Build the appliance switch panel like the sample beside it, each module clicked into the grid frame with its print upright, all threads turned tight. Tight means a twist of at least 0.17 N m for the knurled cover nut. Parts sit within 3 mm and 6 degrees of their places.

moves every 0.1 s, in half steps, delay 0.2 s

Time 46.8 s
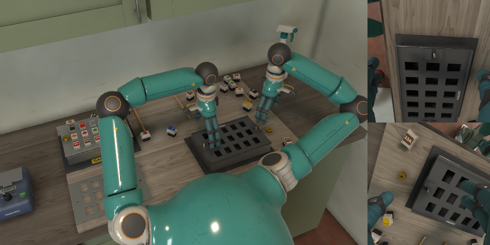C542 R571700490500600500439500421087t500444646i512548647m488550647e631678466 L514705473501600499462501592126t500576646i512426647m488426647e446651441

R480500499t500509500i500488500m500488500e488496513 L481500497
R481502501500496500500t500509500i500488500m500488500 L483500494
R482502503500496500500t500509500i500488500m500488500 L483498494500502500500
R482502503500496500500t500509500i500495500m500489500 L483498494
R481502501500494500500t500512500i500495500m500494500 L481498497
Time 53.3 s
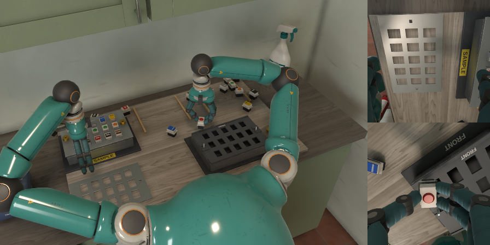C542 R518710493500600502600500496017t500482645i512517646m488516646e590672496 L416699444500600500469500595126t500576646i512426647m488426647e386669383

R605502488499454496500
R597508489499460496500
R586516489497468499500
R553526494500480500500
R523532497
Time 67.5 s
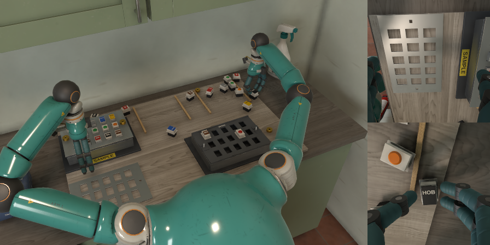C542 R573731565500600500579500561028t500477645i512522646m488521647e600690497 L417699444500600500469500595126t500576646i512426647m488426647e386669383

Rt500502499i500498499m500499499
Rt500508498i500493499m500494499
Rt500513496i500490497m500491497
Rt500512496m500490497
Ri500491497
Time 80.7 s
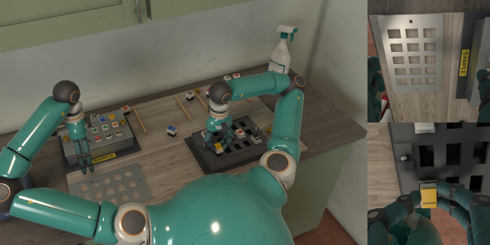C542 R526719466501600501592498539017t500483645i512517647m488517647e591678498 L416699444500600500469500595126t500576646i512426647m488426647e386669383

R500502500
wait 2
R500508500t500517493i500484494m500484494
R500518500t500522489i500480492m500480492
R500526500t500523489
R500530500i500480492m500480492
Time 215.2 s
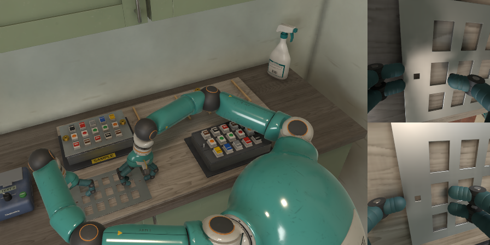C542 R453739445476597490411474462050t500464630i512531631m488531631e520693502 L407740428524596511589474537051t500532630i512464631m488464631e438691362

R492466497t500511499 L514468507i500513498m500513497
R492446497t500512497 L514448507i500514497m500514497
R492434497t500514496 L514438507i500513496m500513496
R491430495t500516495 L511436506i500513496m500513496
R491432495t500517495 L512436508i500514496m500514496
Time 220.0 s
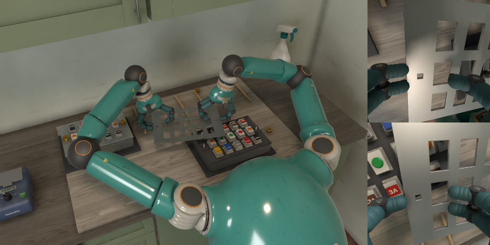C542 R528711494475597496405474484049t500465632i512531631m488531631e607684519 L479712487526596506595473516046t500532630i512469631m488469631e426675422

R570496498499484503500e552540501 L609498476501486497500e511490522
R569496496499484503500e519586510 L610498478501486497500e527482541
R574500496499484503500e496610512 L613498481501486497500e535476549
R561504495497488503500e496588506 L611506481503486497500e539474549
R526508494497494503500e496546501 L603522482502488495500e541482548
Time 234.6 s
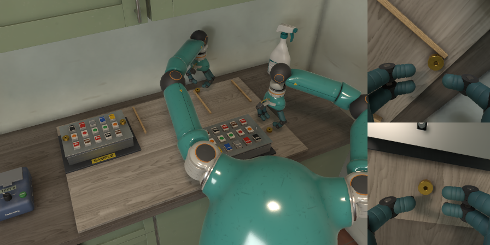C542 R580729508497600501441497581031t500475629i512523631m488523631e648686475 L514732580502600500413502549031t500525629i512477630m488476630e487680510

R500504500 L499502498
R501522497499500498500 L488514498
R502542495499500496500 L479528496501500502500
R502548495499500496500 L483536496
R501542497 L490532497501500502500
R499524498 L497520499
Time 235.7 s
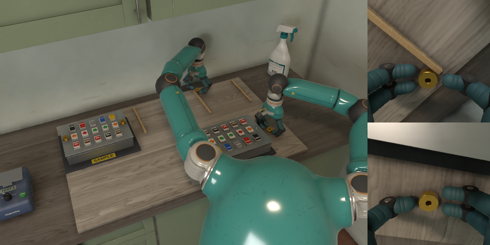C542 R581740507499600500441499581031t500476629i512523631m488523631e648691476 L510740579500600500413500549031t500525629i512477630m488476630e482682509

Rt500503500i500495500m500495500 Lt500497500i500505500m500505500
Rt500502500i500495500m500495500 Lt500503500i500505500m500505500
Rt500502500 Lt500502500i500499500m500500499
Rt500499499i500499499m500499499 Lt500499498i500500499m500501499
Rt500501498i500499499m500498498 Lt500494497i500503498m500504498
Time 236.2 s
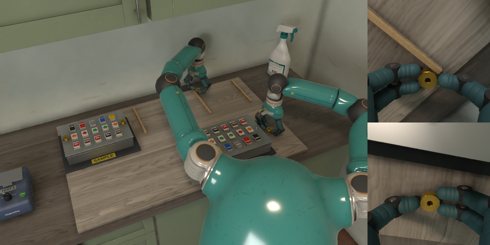C542 R580740507500600500441500581018t500481630i512516631m488517631e648691476 L510740579500600501413500549020t500521630i512484630m488483631e482682509

Rt500503497i500498498m500497498 Lt500493497i500506498m500505498
Lt500495498i500504499m500504499
Rt500505499i500496499m500495499 Lt500497499i500501500
Rt500505499m500495498 Lt500496499i500501500
R502496499i500496499m500494498 L502498499t500495498m500505498
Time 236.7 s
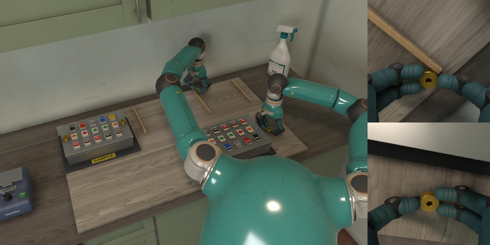C542 R581740507500600500441500581016t500482628i512514629m488516630e648691476 L510740579500600501413500549016t500519628i512487629m488484630e482682509

R502480499t500505498i500495498 L502482499t500494498i500502500m500506498
R500456500m500493497 L501458497t500493497i500502499m500507497
R499430498 L499430498t500495497i500502499m500506497
R499412498 L497414499t500496498
R499406498e488432486 L500408500
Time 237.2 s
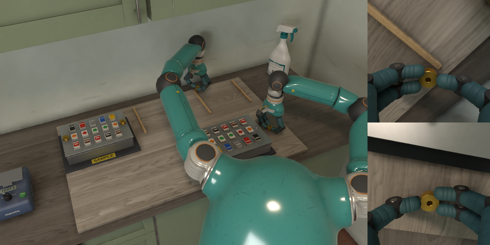C542 R581733507500600500441500581015t500482629i512514630m488516631e647687476 L510734579500600501413500549015t500518629i512487629m488483631e484679509

R499410498e488428481 L500412500
R500430500e488448486 L499432498
R500454500e492470490 L499454498
R500478500 L500480500
hold
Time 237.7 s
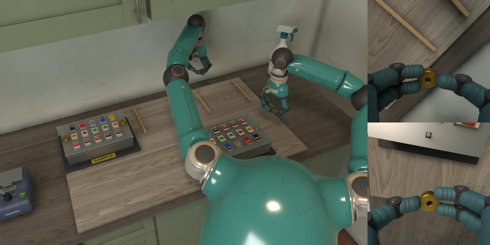C542 R581711506500600500441500581015t500482629i512514630m488516631e644672472 L510712578500600501413500549015t500518629i512487629m488483631e491672508

hold
hold
L500498500 B500500504
B500500517
L500500500 B500500533
B500499549
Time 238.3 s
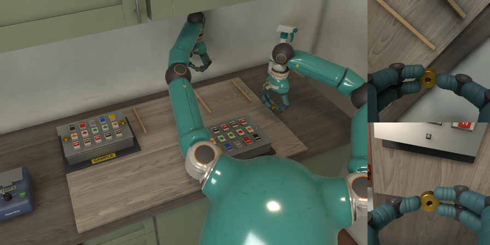C542 R580710507500600500440500580015t500482629i512514630m488516631e642672474 L509710578500600501412500548015t500518629i512487629m488483631e490671507

B500499559
B500499565
R500500500501500502500 B500499565
B500499559
B500499548
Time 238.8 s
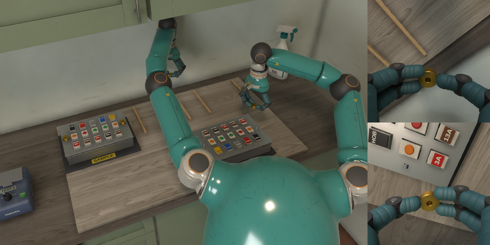C542 R557710508500600500425500566015t500482629i512514630m488516631e624672490 L473710564500600501404500529015t500518629i512487629m488483631e468672489

B500500534
B500500517
Rt500505499i500495497
Lm500507496
hold
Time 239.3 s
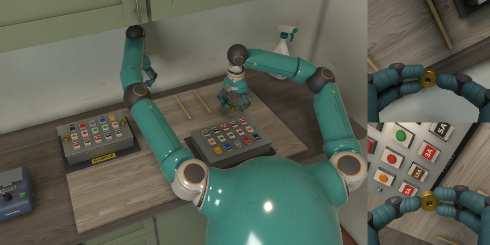C542 R542710507500600500417500556015t500482629i512514630m488516631e614672496 L451710551500600501401500516015t500518629i512487629m488483631e458672479

hold
hold
hold
hold
R521500494 L513500484
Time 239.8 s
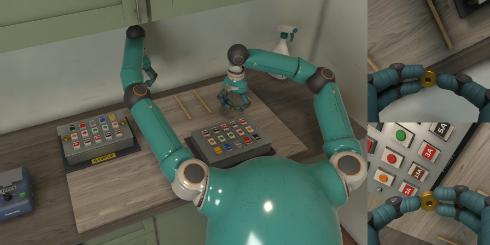C542 R543710507499600500417499556015t500482629i512514630m488516631e614672496 L452710551500600501401500516015t500518629i512487629m488483631e459672479

R545500484500496500500 L530500467
R570500476500486500500 L547498445
R586504472500476500500 L560498430m500508495
R584522473500470500500m500493496 L566500422500502500500
R571540478500470500500t500506498i500494497m500492496 L569500419t500495498m500509495
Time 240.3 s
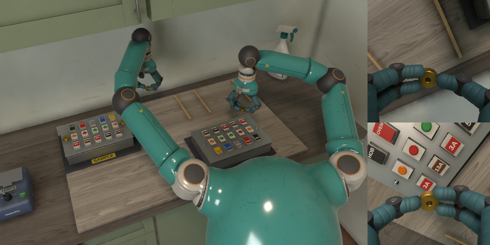C542 R557710503499600501412499547015t500482629i512514630m488516631e628674496 L462710540500600501401500516015t500518629i512487629m488483631e448669468

R540546488499478498500t500507497i500493496e546524497 L570500418t500494498i500503499
R516540496497486499500t500506498i500494497 L570500418t500494497m500510494
R502524499t500505498i500495497m500493496 L570500418497502499500
Rt500504499 L571500420e490488476
L571500420e494486481
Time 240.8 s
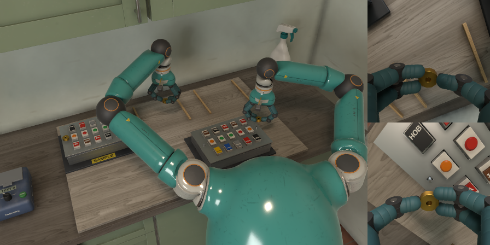C542 R567720499499600500405499531015t500482629i512514630m488516631e640680496 L481710518500600501402499518015t500518629i512487629m488483631e439668457

L572500417500502500500e498488486
L570502418e503486490
L571502420
L573498419497502499500
L569504420
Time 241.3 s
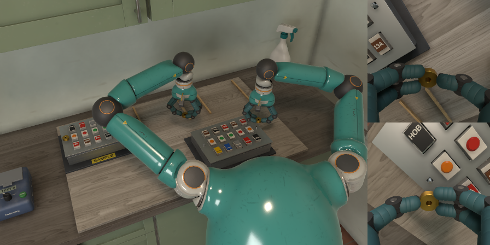C542 R567720499499600500405499531016t500482630i512514630m488515631e639680496 L501711495499600501402499519015t500518629i512487629m488483631e440664454

L559524433499502498500
L546542449
L527546472
L510540492
L500524500t500495498i500502499m500509495
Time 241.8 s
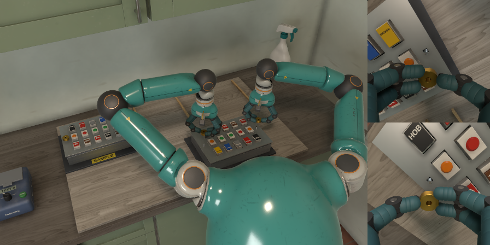C542 R567720499499600500405499531016t500482630i512514630m488515631e639680496 L515718479499600501402499520015t500518629i512487629m488483631e444661457

Lt500496499i500501499m500508495
hold
R500500500
R499500498 L499500498i500501500
R494502491 L498500490t500494497i500502500m500508496
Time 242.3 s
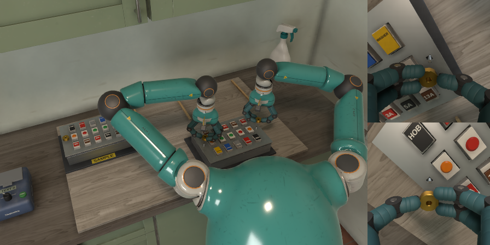C542 R567720499499600500405499531016t500482630i512514630m488515631e639680496 L515721479500600500402500520015t500518630i512488629m488484630e443662458

R491506482 L496498480e494494485
R492508480 L496500478
R493508483 L497502482
L498502490m500507498
R497504499 L499502496
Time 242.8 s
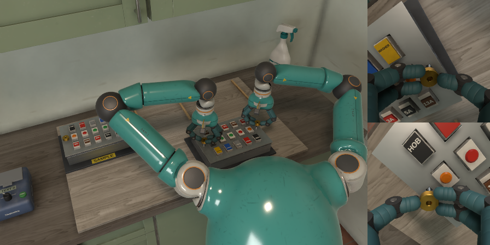C542 R565722495499600500405499531016t500482630i512514630m488515631e638680496 L514721475500600501402500520015t500519630i512488629m488485629e442662455

R500504500 L500504500i500501500
R500506500 L500506500m500506497
R500506500 L500508500m500507497
R500506500 L500512500i500502499
R500504500 Lt500492497i500503499m500508497
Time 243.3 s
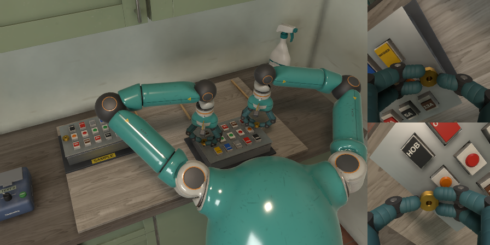C542 R565723495499600500405499531016t500482630i512514630m488515631e638681496 L514721474500600501402500520015t500518630i512488630m488484630e442662455

Lt500491496i500504498m500509496
Li500505498m500510496
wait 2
L499508503
L499506503
L498506501
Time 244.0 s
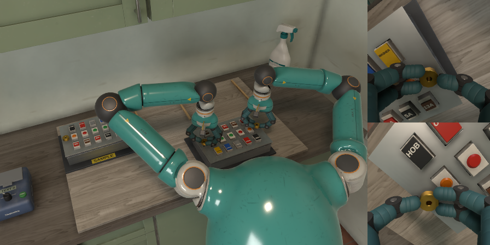C542 R565723495499600500405499531016t500482630i512514630m488515631e638681497 L514721474500600501402500520015t500518629i512488629m488484630e442662455

hold
L497506499
hold
L499506498
hold
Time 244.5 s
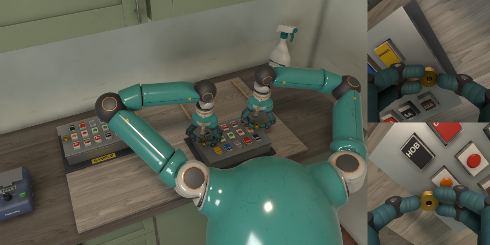C542 R565723495499600500405499531016t500482630i512514630m488515631e638681497 L514721474500600501402500520015t500518629i512488630m488484630e441662455

L502506499
hold
L501506502t500492497i500504498m500509496
hold
L499506503
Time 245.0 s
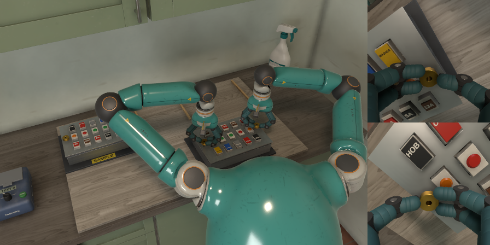C542 R565723495499600500405499531016t500482630i512514630m488515631e638681497 L514721474500600501402500520015t500518629i512488630m488484630e442662455

hold
L498508501
L500510500
hold
hold
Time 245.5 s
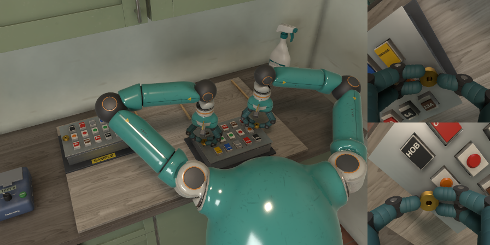C542 R565723495499600500405499531016t500482630i512514630m488515631e638681497 L514721474500600501402500520015t500519629i512488630m488484630e442662455

L497508499
L495506498
L497506497
L501506497
R500500500502500499500 L504504499
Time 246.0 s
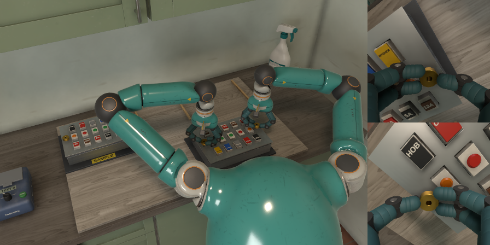C542 R565723495499600500405499531016t500482630i512514630m488515631e638681497 L514721474500600501402500520015t500518630i512488630m488484630e441662455

L504504500m500507497
L505504502m500507498
Lt500493497i500503498m500506498
L503500503
L501500504i500502498
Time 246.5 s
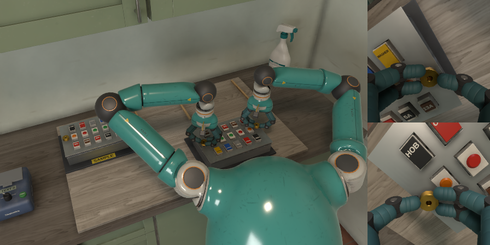C542 R565723495499600501405499531016t500482630i512514630m488515631e638681497 L514722474500600501402500520015t500519630i512488630m488485630e442662455

Rt500505498m500494497 L499502503t500494497m500505497
L496500500t500495497i500501499m500504498
L497500497
L499500496t500497498i500500499m500503498
L500504496t500497498i500501499m500504498
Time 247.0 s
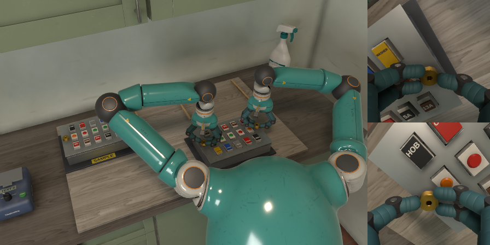C542 R565723495499600501405499531016t500482630i512514630m488515631e638681496 L514722475500600501402500520015t500518630i512487630m488485631e441662455

L501504497t500496498i500502499m500505498
L502504499t500494497i500503498m500506497
Lt500493497i500503499m500507497
hold
Lm500508496
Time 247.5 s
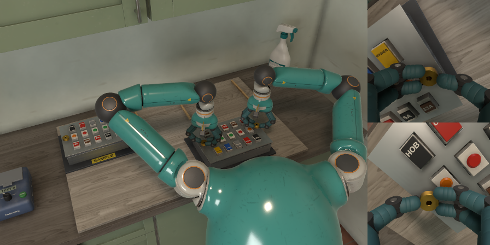C542 R565723495499600501405499531016t500482630i512514630m488515631e638681497 L514722475500600501402500520015t500518629i512488629m488484631e442662455

R500500500500508500500 L501502497500508500500
R500502500500548500500 L499502498498548501500
R500504500500590500500e503480492 L499502498498592501500e498508505
R500502500500610500500 L500502500498612501500
R500500500500614500500t500506497m500493496 L502502499498618501500
R502500499498614501500t500507497i500494497m500492496e504474490 L502502499498618501500i500502500m500507497e499510507
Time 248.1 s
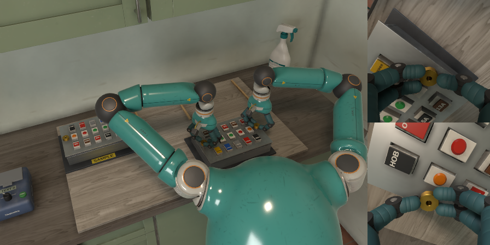C542 R565724495500600501436499577016t500482630i512514630m488516631e638678495 L513722475500600500428500569015t500518630i512488629m488484631e441664456

R502500499499614503500 L503502497500618500500
R502500499500614500500t500508497 L503502497500616500500i500501500
R502500499500614500500i500493496e502474488 L503504497498618501500t500493497m500506497
R501500497501616502500 L505504496499618503500t500494497m500505497e500510511
R501500497501616502500 L504504494499618503500i500499500
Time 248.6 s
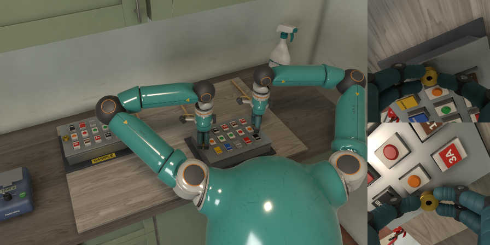C542 R565724496500600500527500596015t500482630i512514630m488516631e639673493 L513722475500600500517500599015t500519630i512488630m488485631e440667458

R501500497500614500500 L504504494498618501500t500495497
R501500497500614500500e499474487 L502502495498618501500m500504498e499510507
R500500496501614502500 L502502495498618501500t500494497i500503499
R500500496501614502500t500506497i500494496 L502502495501618502500m500505497
R500500496498614501500e496472484 L501502493501618502500i500504499e499514509
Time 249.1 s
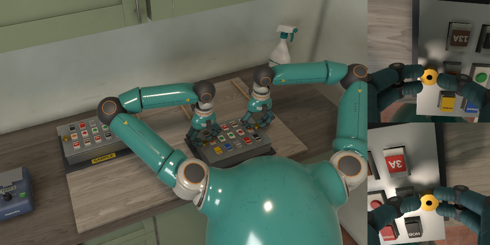C542 R565724496500600501599500510015t500482630i512514630m488516631e639664489 L514723475500600500598500520015t500518629i512486630m488486630e440671461

R499500496500614500500 L500502494498618501500t500494497
R499498496501614502500 L500502494498618501500m500506497e501514508
R497498497501614502500 L500502494499618503500
R497498497501614502500t500508496i500493496e493470481 L500502494499618503500
R497498497501614502500 L500502494498618501500e501514508
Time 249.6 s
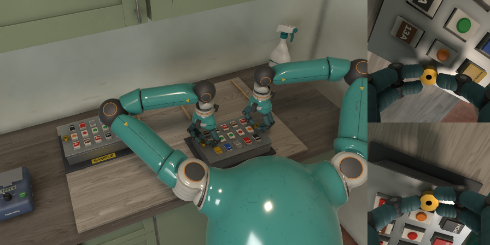C542 R565724496500600500556500417016t500482630i512514630m488516630e639657485 L514723475500600501563500422015t500517629i512486630m488485631e441675463

R497498497501614502500 L498502494498618501500
R495498498500614500500 L498502494499618503500
R496498500500614500500e493486492 L498502494499618503500i500504499m500506497e503518512
R496498500501614502500t500506497i500495497m500494497e497494497 L499502496498616501500t500497498i500503499m500505498
R496500500503616501500t500502499i500498499m500498499 L499502496498616501500t500499499i500501499m500502499
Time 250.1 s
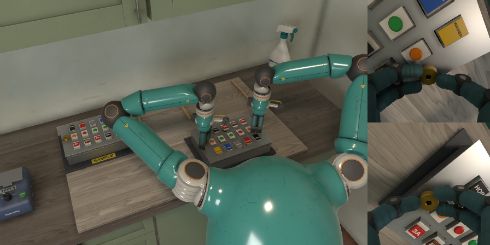C542 R565724495500600500454500411015t500482630i512514630m488516631e637651481 L514723475500600501460501408015t500517629i512485630m488485631e441679466

R496498500500600500500t500499500i500501500m500501500e492486490 L499504496498602501500t500501500i500499500m500499500
R496494500500518500500t500498500i500502500m500502500e503516512 L499502496500522500500t500503500i500498500m500498500
R496490501500430500500t500497500i500504500m500504500 L500502496500432500500t500504500i500496500m500497500
R498494501502388499500 L501500497500390500500t500504500m500497500e497474486
R500498500501382497500 L500500500500382500500
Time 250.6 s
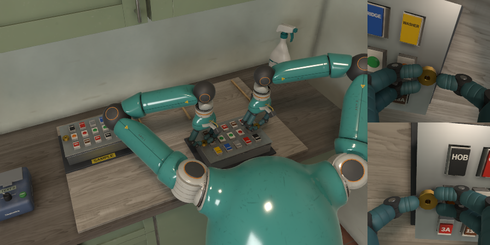C542 R565723495500600500425500434020t500479630i512515630m488517631e637652482 L514723474500600500429500430019t500519629i512484630m488482631e441682468

R502500499499382498500i500503500 L500500500500382500500
R500502500499380498500t500501500m500501500 L500500500499382498500i500499500e497482486
R501502502500382500500 L500500500501382497500
R500500500500382500500i500501501e503522512 L500500500502382499500
R500500500502382499500 L500500500500382500500
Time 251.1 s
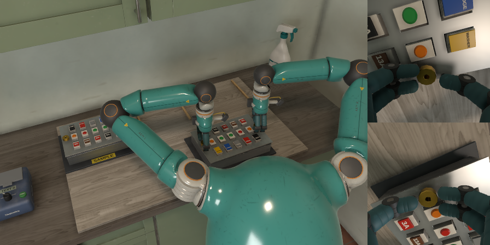C542 R565723495500600500527500404024t500479630i512519630m488520631e639661488 L514723474500600500531500405024t500522629i512481630m488480631e441676464

R500500500502382499500 L500498500501382497500e499484487
R500500500499384498500 L500500500501384497500t500499500
R500500500499386498500e497518510 L500500500499386498500e500484489
R500502500500384500500 L500500500500384500500
R499500498500384500500e499518509 L500500500500382500500
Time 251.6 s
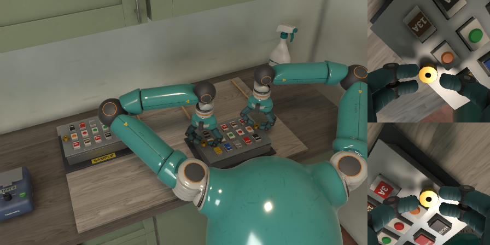C542 R565723496500600500598500480024t500479630i512520631m488520631e639667491 L514723474500600500599500484024t500521629i512481630m488480631e440672462

R499500498499382498500 L500500500502382499500
R500500500501382497500 L500500500502382499500e497484488
R500502500500382500500 L500500500499382498500
R500500500500382500500e499522509 L500500500499382498500
R500500500500382500500 L500500500500382500500
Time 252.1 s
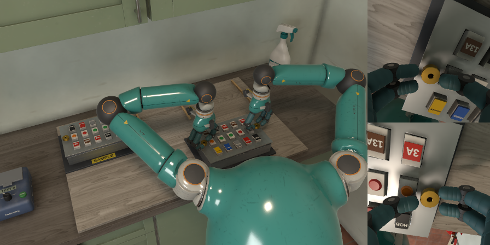C542 R565723495500600500562500579024t500479630i512520631m488520631e639674494 L514723474500600500558500582024t500521629i512481630m488480631e441668459

R500500500500380500500 L500500500502380499500e503484490
R500502500499382498500 L500500500502382499500
R500500500499382498500e497520508 L500500500499382498500
R500500500500382500500 L498500501499382498500
R500500500500382500500t500504500i500496500m500496500 L500500500502382499500t500497500i500503500m500504499e503484490
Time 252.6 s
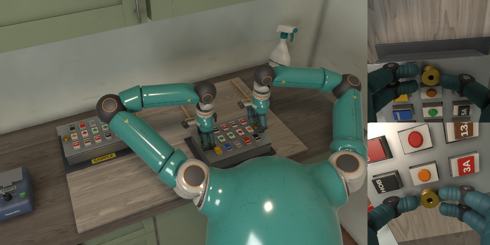C542 R565723495500600500467500594024t500479630i512520631m488520631e638679496 L514723474500600500462500593024t500521629i512481630m488480631e441665457

R500504500500382500500t500505500i500495500m500495500 L500502500502382499500t500495500i500505500m500506499
R500504500500386500500i500495500m500495500 L500504500499386498500
R500504500500426500500t500501499i500499499m500500499 L500504500499426498500t500500499i500499500m500500499
R498504501499472498500t500501498i500500499m500499499 L500502500500472500500t500499499i500500499m500501499
Rt500504497i500498498m500497498
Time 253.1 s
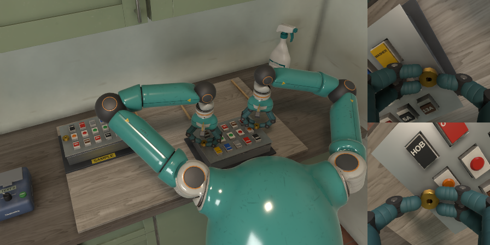C542 R565723495500600500402499518016t500482630i512515631m488516631e637686498 L514723475500600500401500513017t500518629i512485630m488484631e441663455

Rt500504498m500497499 Lt500498499i500502499m500503499
R500502500500506500500i500497499 L500502500500506500500t500498500
R500502500501546502500t500505499m500496499e510476492 L499502498500546500500e500502500
R500502500501590502500e515450483 L499502498500592500500
R500502500500614500500t500506498i500497499m500495498 L499504498500614500500
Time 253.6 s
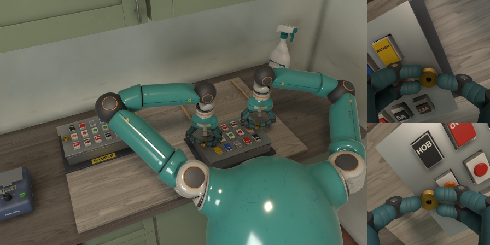C542 R565724495500600500403500526016t500483629i512514629m488516630e637685498 L514723475500600500402500521016t500518628i512485629m488483630e441663455

R500502500500620500500i500496499m500494498e506468489 L500504500498620501500t500497499i500501500
R500502500500618500500t500507497i500495498m500493497 L502504499499620503500t500496499
R500502500501618502500 L504504499501620502500i500502500e501510508
R502502499501618502500e508474488 L503504497498620501500t500495498m500503499
R502502499499618503500t500508497i500494497m500492497 L503504497498620501500t500494498i500502499
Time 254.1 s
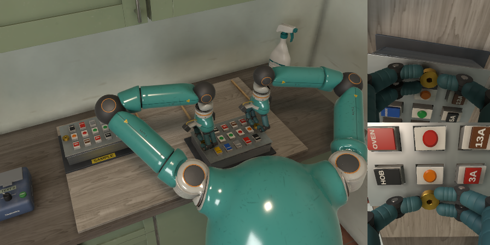C542 R565724495500600500467500595015t500483629i512514630m488517631e638677495 L513723475500600501462499593016t500519629i512486629m488484630e441665457

R502502499498618501500 L503504497499622503500
R504502499500618500500e502474488 L504504494499622503500e500512511
R504502499500618500500 L503504492499620503500
R503502497500620500500 L503504492498620501500m500504499
R503502497498620501500 L501504493499622503500e499512509
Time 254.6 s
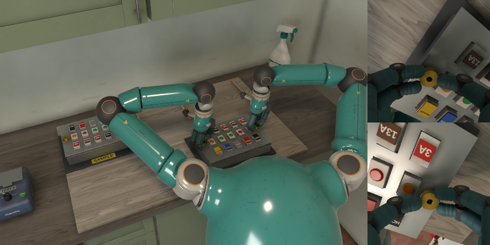C542 R564724496500600501577500563015t500483629i512514630m488517631e639669492 L513723475500600501574499567015t500519629i512487629m488485630e440669459

R503502497498618501500 L501504491499622503500i500502499
R502502495500618500500 L501504491499622503500
R502502495500618500500 L499504492499620503500t500493497i500504498m500505498e499512507
R501502493500618500500 L499504492499620503500e495510504
R500502494500618500500 L499504492499622503500e496512506
